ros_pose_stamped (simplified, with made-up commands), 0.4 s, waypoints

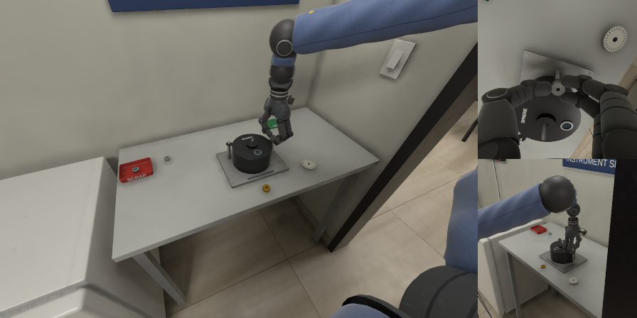R 714 -304 102, -1 0 -100, -93 -38 1, 13, tips 0 -20 158, 15 14 159, -15 16 160. Base. Head -13 43. Camera 136 -26 569, 71 -17 -68, -23 -97 0
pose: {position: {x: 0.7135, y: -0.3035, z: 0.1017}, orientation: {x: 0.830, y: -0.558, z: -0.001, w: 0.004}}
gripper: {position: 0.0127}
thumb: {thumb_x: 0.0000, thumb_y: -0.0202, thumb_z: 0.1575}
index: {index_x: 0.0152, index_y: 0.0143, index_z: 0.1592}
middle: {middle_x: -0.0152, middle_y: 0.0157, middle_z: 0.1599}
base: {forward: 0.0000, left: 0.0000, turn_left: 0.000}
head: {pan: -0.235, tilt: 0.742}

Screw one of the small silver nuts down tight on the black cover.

pose: {position: {x: 0.7141, y: -0.3030, z: 0.1023}, orientation: {x: 0.561, y: -0.828, z: 0.000, w: 0.002}}
gripper: {position: 0.0000}
thumb: {thumb_x: 0.0000, thumb_y: -0.0145, thumb_z: 0.1551}
index: {index_x: 0.0152, index_y: 0.0096, index_z: 0.1564}
middle: {middle_x: -0.0152, middle_y: 0.0084, middle_z: 0.1568}
base: {forward: -0.0004, left: 0.0006, turn_left: 0.000}
